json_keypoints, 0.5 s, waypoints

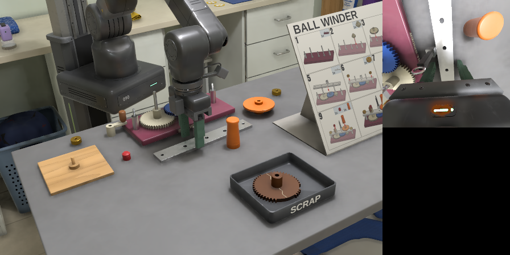R 586 -230 25, 0 0 -100, 95 -31 0, 54. Camera 1176 -895 543, -58 65 -48, 77 63 -7
{"arm": {"points": [586.0, -230.3, 145.5, 551.0, -218.5, 25.5, 620.9, -241.8, 25.4]}}

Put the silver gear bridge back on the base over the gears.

{"arm": {"points": [585.5, -229.8, 133.1, 551.2, -218.4, 12.9, 621.2, -241.4, 13.3]}}
